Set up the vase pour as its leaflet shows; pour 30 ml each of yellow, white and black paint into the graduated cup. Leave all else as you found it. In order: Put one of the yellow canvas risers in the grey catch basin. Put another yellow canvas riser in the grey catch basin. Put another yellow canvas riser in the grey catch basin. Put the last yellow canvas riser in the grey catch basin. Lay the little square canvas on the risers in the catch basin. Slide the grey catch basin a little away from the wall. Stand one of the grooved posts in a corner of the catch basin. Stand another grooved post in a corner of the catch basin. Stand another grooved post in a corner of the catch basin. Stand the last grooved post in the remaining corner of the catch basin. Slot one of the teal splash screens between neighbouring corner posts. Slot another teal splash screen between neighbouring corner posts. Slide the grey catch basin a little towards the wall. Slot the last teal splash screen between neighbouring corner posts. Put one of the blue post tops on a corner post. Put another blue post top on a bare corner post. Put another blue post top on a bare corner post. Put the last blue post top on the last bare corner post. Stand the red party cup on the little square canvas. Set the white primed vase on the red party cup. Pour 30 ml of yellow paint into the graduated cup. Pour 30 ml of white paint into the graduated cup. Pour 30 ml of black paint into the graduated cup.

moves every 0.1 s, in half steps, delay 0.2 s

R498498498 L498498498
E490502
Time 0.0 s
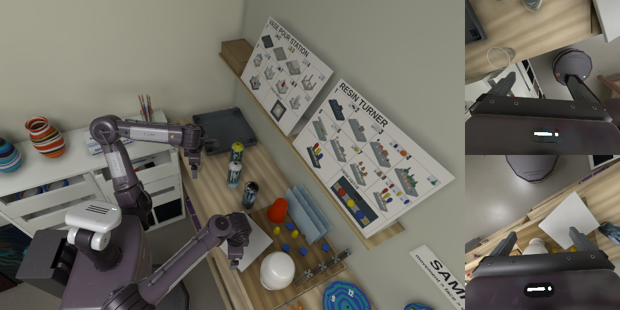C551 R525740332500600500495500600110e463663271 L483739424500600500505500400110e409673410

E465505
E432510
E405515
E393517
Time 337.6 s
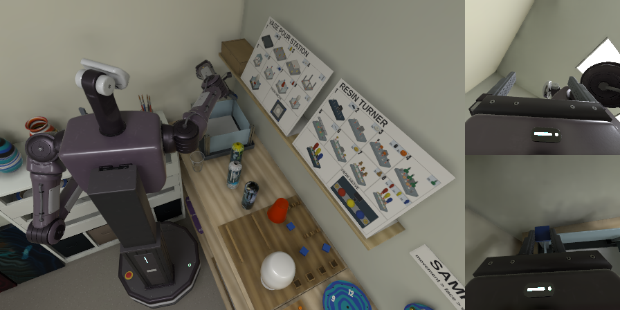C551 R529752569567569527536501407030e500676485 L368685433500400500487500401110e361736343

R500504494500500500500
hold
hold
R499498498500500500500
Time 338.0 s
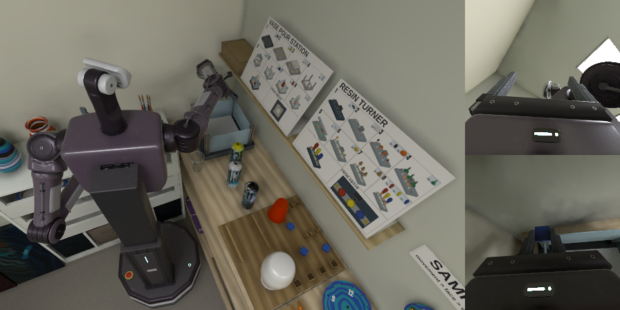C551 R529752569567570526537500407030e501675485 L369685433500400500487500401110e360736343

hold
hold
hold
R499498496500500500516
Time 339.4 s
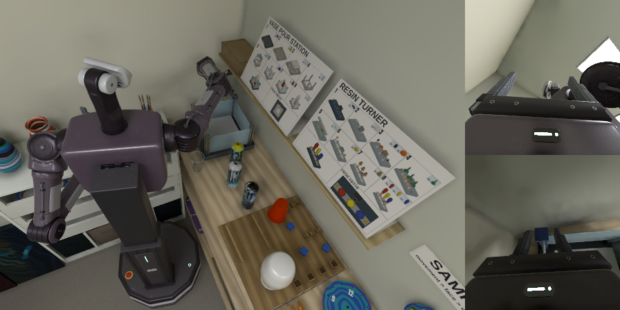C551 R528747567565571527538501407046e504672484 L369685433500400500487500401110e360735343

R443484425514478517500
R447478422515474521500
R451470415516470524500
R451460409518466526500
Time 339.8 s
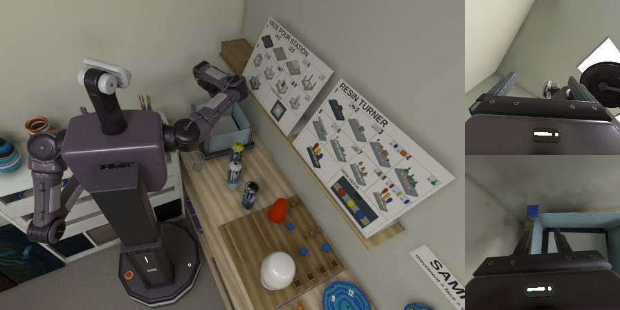C551 R515744552551575543551514415046e522666473 L369685433500400500487500401110e360735343

R443458403517464528500
R436462401515464527500
R432474410507468521500
R433490425497474516500
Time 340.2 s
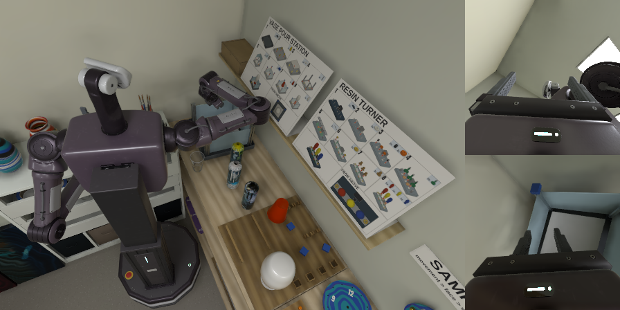C551 R503736532522575562566535434046e544671447 L369685433500400500487500401110e360736343

R444500446493480511500
R462502466493488504500
R480502481494494502500
R493500490
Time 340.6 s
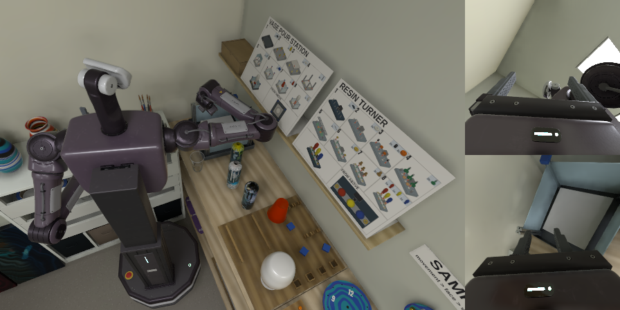C551 R491733517503577564573542446046e550679433 L369685433500400500487500401110e361736343

hold
hold
hold
B500500496
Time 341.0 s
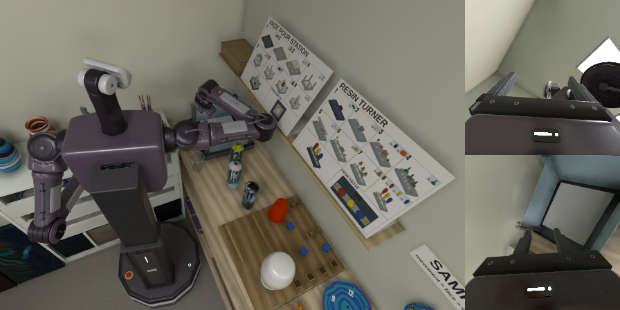C551 R489734516502578562573541446046e550679433 L369685433500400500487500401110e360736343

B500500487
B500500475
B500500464
B499499454
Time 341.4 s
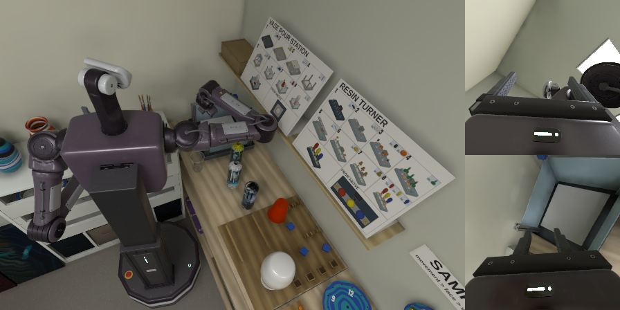C551 R493734514504578562572541444046e550679431 L370685435500400500484500401110e360736344

B499499446
B499500439
B500500432
B500499427
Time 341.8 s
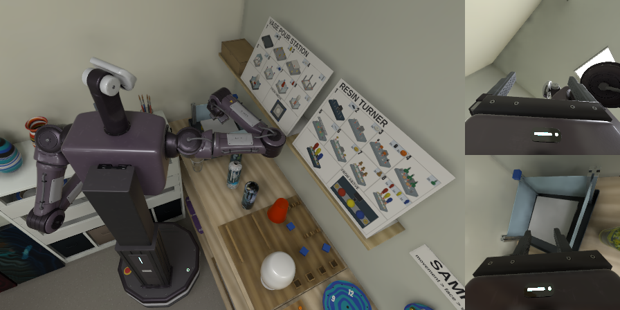C551 R512734502513578561562541434046e556679413 L379685442500400500470500405110e355736353

B499499425
B499500424
B499500424
B499499425
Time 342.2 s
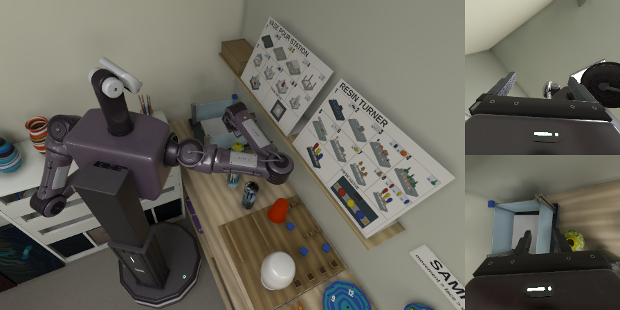C551 R536734480526578556546541421046e559679383 L393685451500400500449500414110e350736370

B499499429
B500500435
B500500442
B499499449
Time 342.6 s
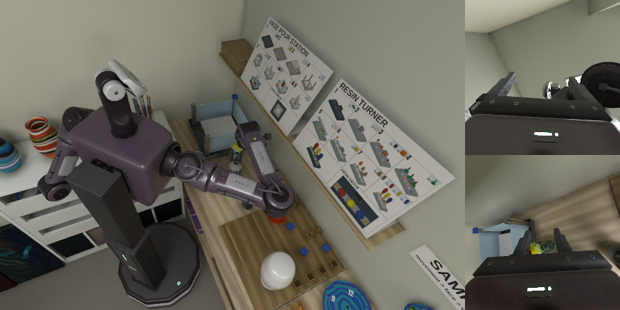C551 R554734452538578549527541413046e555679352 L409685456500400500431500428110e349736387

B499499458
B500500468
B500500479
B500500490
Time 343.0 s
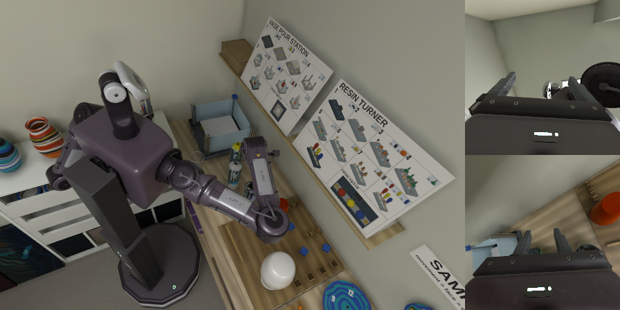C551 R563734432545578543514541410046e548679332 L419685458500400500421500439110e350736399

hold
hold
hold
hold
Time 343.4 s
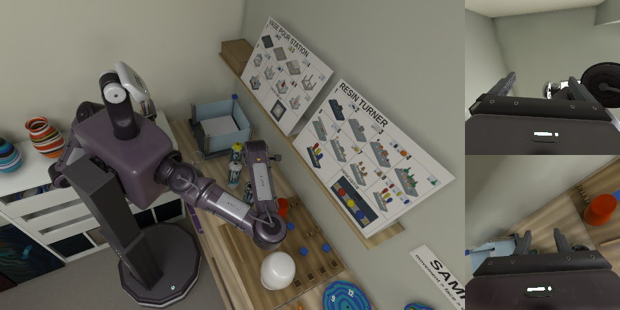C551 R564734428546578542511541410046e546679327 L421685458500400500419500441110e351736402

R513504488497490496500
R527512478493478492500
R539520462488464487500
R546526449487454485500
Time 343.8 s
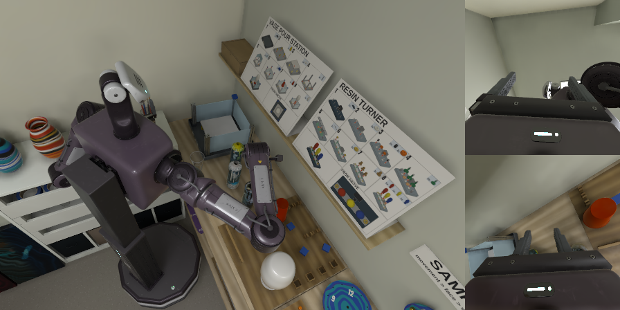C551 R566735427546578543517539410046e545680325 L421685458500400500419500441110e350736402

R534534436493448483500e409556423
R516540428497444483500e393558424
R500544420501442480500e384544433
R490546417504442482500e393526449
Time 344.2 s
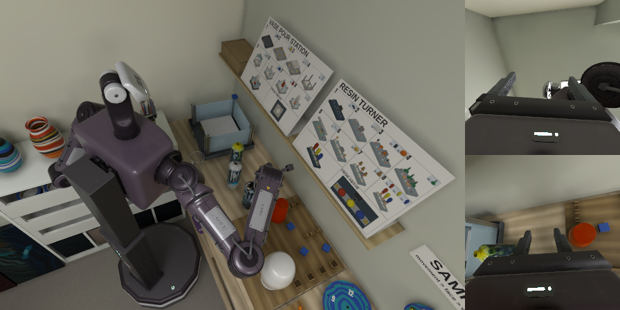C551 R575742415537577552551530419046e530690310 L422685458500400500419500441110e350736402

R487546418506444483500e415510464
R488548420508444484500e446494478
R494548428507442486500e487482491
R504546439505442485500e523472503
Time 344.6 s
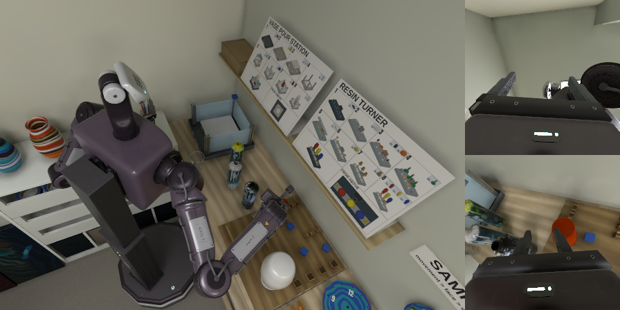C551 R573753396521571568583523450046e507697298 L421685458500400500419500441110e351736402

R517546453504442484500e561464517
R529546463503442486500e592462535
R543544477502442487500
R557542488500444487500
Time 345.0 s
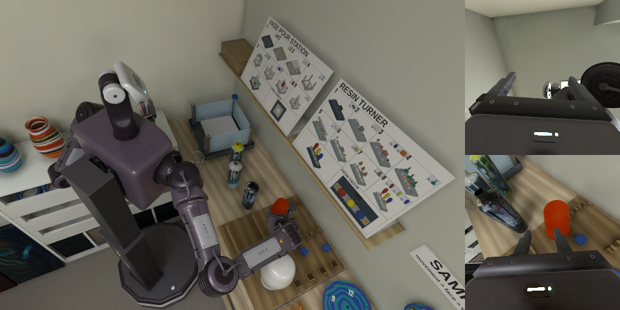C551 R576763383497567575599514492046e511691299 L421685458500400500419500441110e351736402

R565540499497446487500
R570538503497448487500
R566536506497452487500
R557536506498460490500
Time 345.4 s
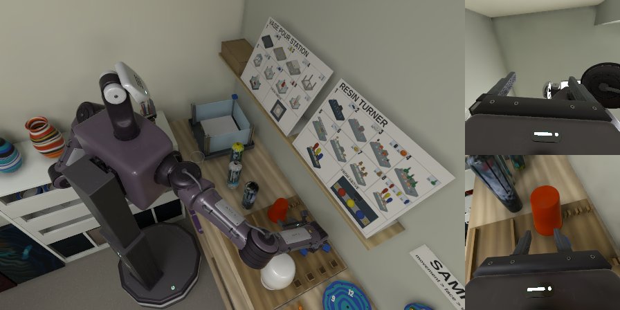C551 R589773381472568568594505534046e538683317 L422685458500400500419500441110e351736402

R531536504499474493500
R509532500
R500516496499500497500
R497504496
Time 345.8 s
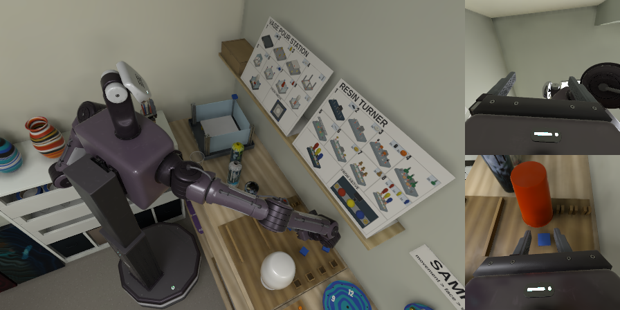C551 R600782382459570558582500557046e553686344 L422685458500400500419500441110e351736402

R497498501
R497498501500500500500
hold
hold
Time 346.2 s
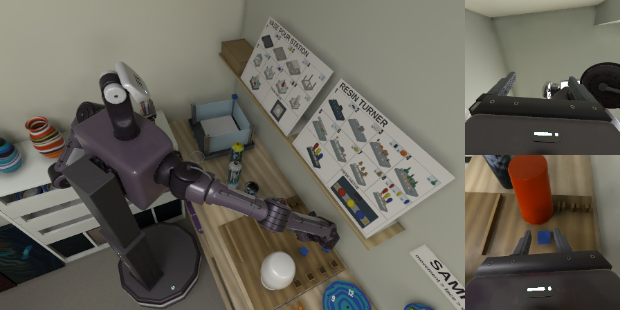C551 R600783382460571558582500557046e553688344 L421685458500400500419500441110e351736402

hold
hold
hold
R497496501
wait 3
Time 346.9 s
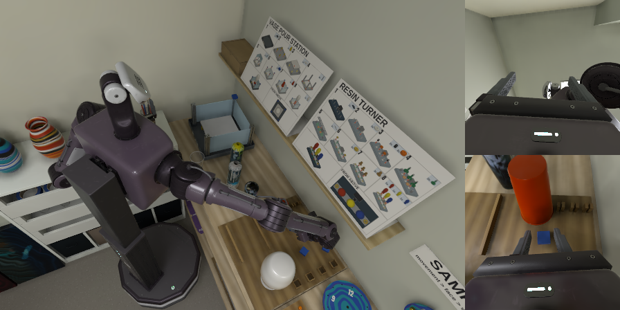C551 R600783382460571558582500557046e553688345 L421685458500400500419500441110e351736402

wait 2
R499514497500502500500
R503530495500506500500
R500532496
R497526496
R496514498
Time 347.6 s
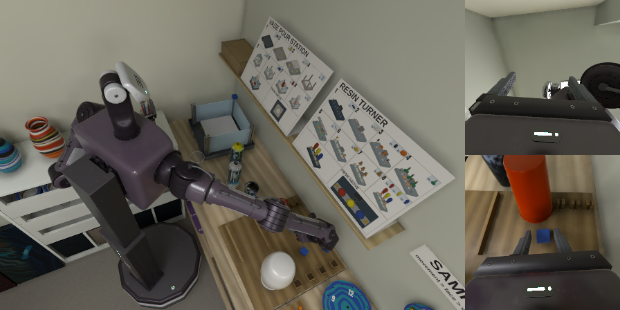C551 R601787381461571559583500555046e553691345 L421685458500400500419500441110e351736402

hold
hold
R497496501500500500460
R497498501500500500460
R496498500500500500460
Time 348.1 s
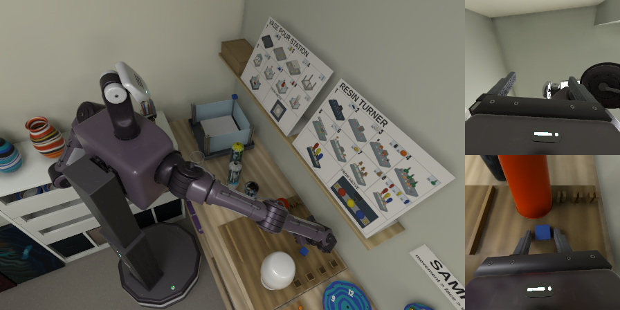C551 R601791381461571559584500555046e553695346 L421685458500400500419500441110e351736402

R496498500500500500460
R496496498500500500469
hold
hold
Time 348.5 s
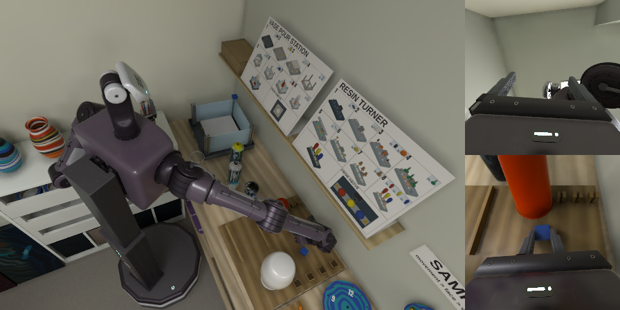C551 R601791381461570559584500555031e553695347 L421685458500400500419500441110e351736402

R497498501
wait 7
R497496501
hold
R497496501
hold
hold
R497478501
R496460500
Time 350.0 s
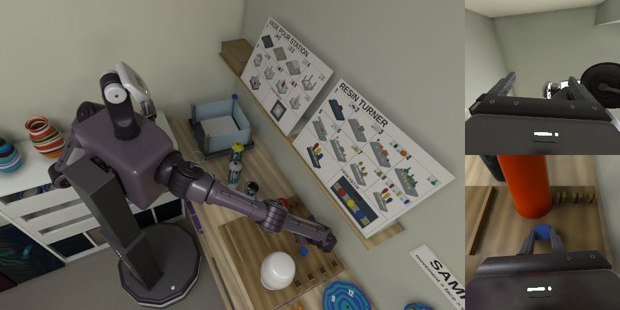C551 R601791381461570559584500555030e553695347 L421685458500400500419500441110e351736402

R488444501
R476436504500504500500
R453438499500516504500
R429444494501522507500
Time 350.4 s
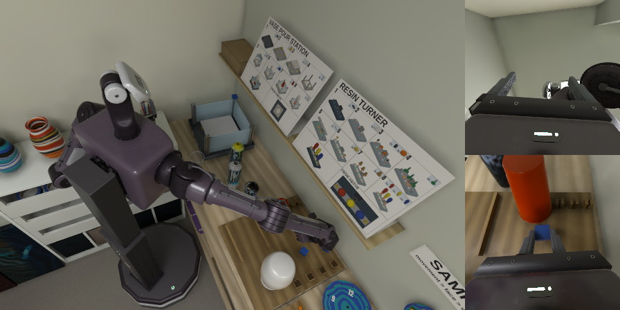C551 R600784382461571559584500555030e553688343 L422685458500400500419500441110e351736402

R406442487503510508500e438494395
R393438482502496505500e434492409
R385434476501492503500e424482411
R386434481501490503500e425476427
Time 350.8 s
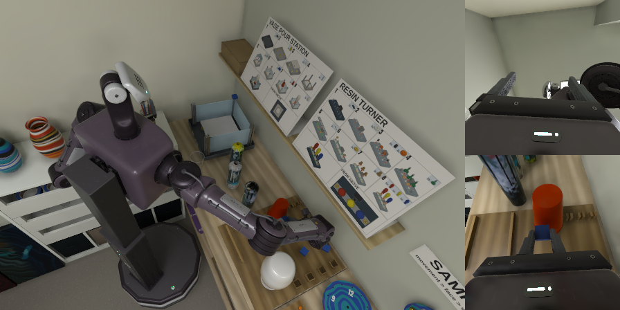C551 R586772381465569564589503545030e543682323 L421685458500400500419500441110e351736402

R386436486503490504500e425470440
R386440490502490505500e428464451
R387442506503492504500e428468462
R389446525504492504500e433486464
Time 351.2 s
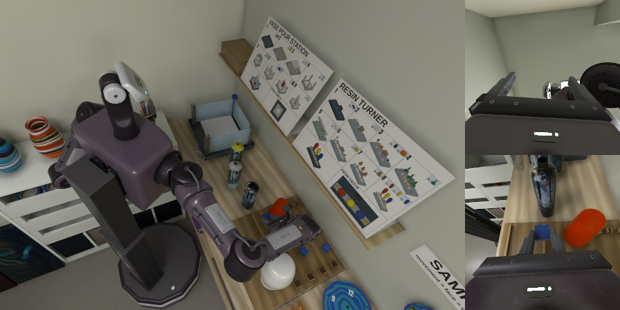C551 R561758376460568561586505551030e525677305 L421685458500400500419500441110e351736402

R396452551506494505500e446506473
R405462573507498504500e459518484
R419472591509500504500e483530489
R434480606511502505500e510536503
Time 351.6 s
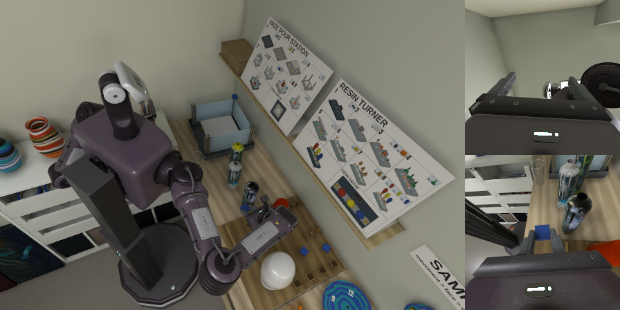C551 R537747381455565561583506556030e510674297 L421685458500400500419500441110e351736402

R446490616511504505500e538534514
R455494621510506503500e557528524
R459496623510506503500e572520538
R461498623510506503500e590514554
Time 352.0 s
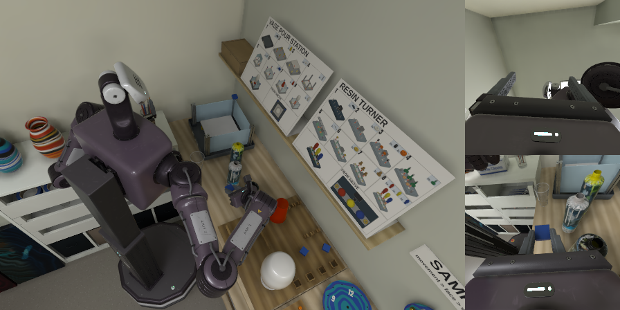C551 R521743404453559565583505555030e511681298 L421685458500400500419500441110e351736402

R460498625512506504500e600504572
R461498623512506504500e603492589
R463500623510506503500
R461500623510506503500
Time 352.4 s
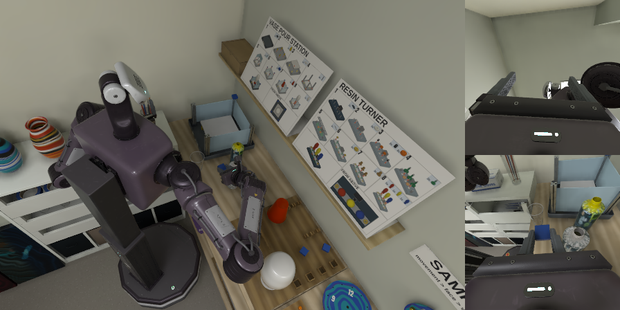C551 R512743431454553571585504553030e530684309 L421685458500400500419500441110e351736402

R458498624510506503500
R456498623508506502500e561496647 Le498500499
R457498622506508501500e541506646
R455498621e526504645
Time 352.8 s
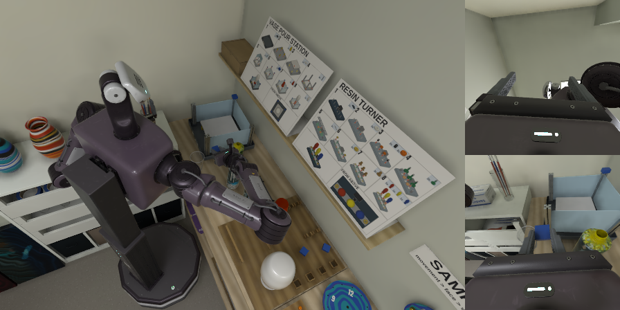C551 R504743457455548576586502550030e551679337 L422685458500400500419500441110e351736402

R454496620500506500500e508502649
R453496622498506499500e496500643
R451494621496506496500
R449494620490506493500
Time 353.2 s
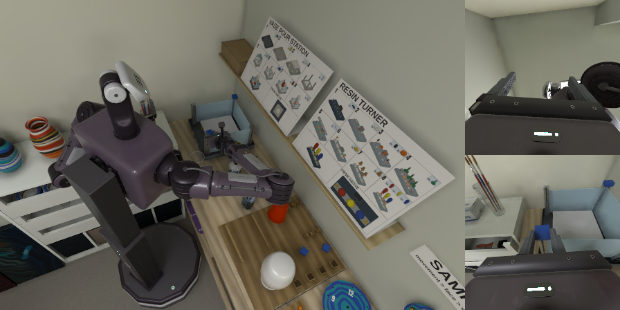C551 R495743484458546578588501547030e557680369 L421685458500400500419500441110e350736402

R446492616486506493500
R446492614482506491500
R446492614480508490500
R446492609479508489500
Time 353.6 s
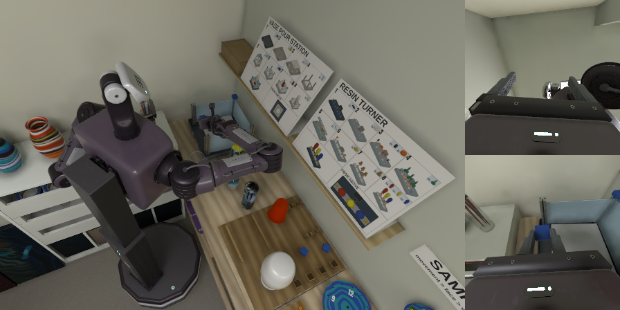C551 R484742509463554576590501543030e550678398 L421685458500400500419500441110e350736402

R452498592480506490500
R462506572486504493500
R478516540492502498500
R492524512e475508519
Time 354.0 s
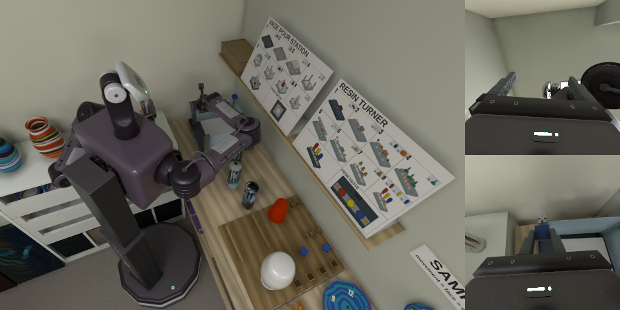C551 R473742533472568568592500539030e531675423 L421685459500400500419500441110e350736402

R500516500e489504508
Re496506503
R499500497
hold
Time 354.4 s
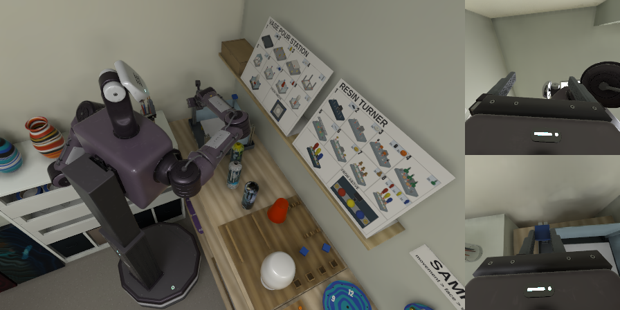C551 R471746539473571566592500538030e524675429 L421685458500400500419500441110e350736402

hold
hold
R503498495
R505498494
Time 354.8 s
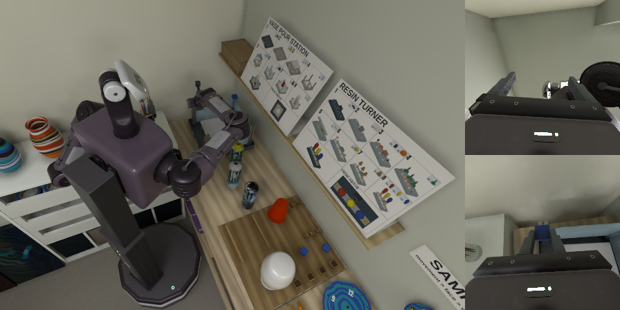C551 R470746539473570566592500538030e524676429 L421685458500400500419500441110e350735402

hold
hold
hold
hold
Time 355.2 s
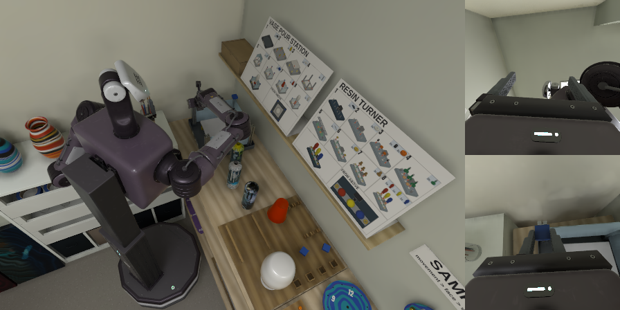C551 R471746538473570566592500538030e525676429 L421685458500400500419500441110e350735402

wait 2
R493502510
R488504523501502498500
R488506523
R491504518
R496500509500500500500
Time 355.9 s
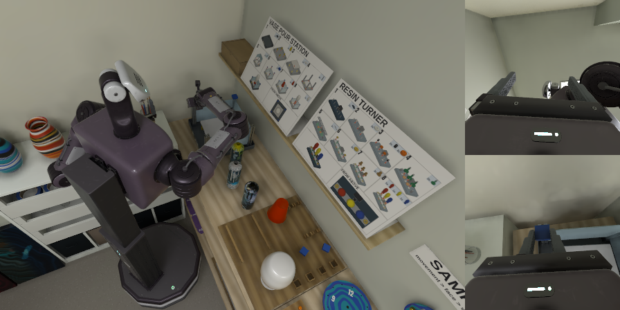C551 R470747541473570566593500538030e521677431 L421685458500400500419500441110e350735402

hold
hold
hold
hold
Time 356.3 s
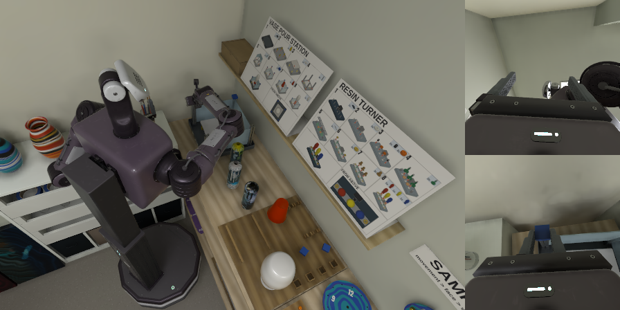C551 R468748544474571566593500537030e518678433 L421685458500400500419500441110e350735402

R499502497
R499506497
R502508496
R502508496
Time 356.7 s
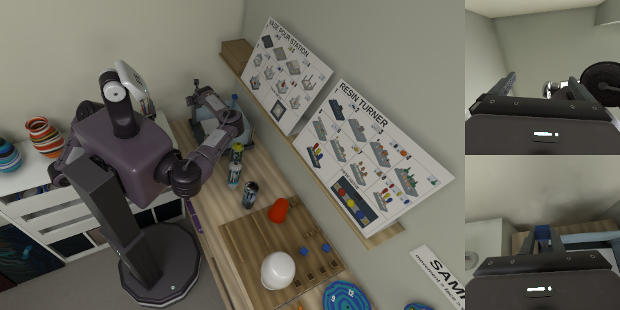C551 R468748544474571566593500537030e518678433 L421685458500400500419500441110e350735402

R502508496
R500508496
R500510496
R500514496
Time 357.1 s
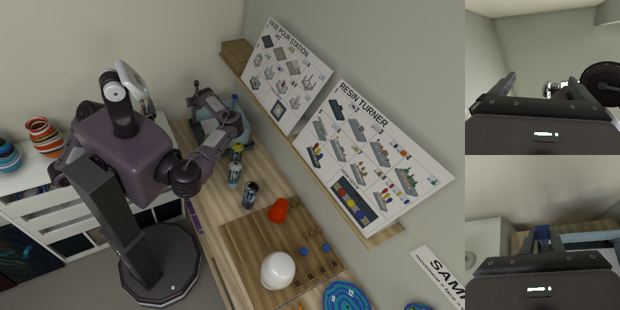C551 R468750544474570566593500537030e518679433 L421685458500400500419500441110e350735402

R500518496
R500520496
R500520496
R500520496
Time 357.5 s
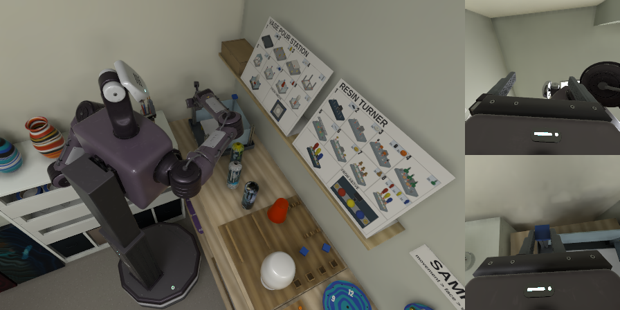C551 R468751544474570567593499537030e518680433 L421685458500400500419500441110e350735402

R500526496
R500530496
R500534496
hold
